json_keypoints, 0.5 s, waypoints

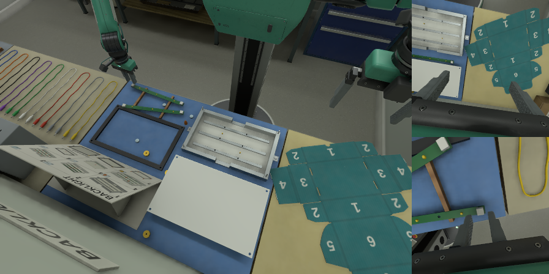R 250 -511 812, 0 1 -100, -6 -100 -1, 28. L 424 331 1186, 0 0 -100, 0 100 0, 110. Base. Camera 793 131 1549, -44 -21 -87, -38 93 -3
{"right": {"points": [250.1, -511.7, 932.3, 251.4, -486.7, 812.5, 248.5, -535.1, 812.1]}, "left": {"points": [424.4, 331.3, 1306.2, 424.1, 396.2, 1186.1, 424.1, 266.2, 1186.2]}, "base": [0.0, 0.0, 0.000]}

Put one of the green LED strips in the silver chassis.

{"right": {"points": [253.4, -511.8, 906.7, 254.7, -486.8, 786.9, 251.4, -535.1, 786.6]}, "left": {"points": [424.4, 331.2, 1306.3, 424.3, 396.0, 1186.2, 424.3, 266.0, 1186.4]}, "base": [0.1, 0.1, 0.000]}
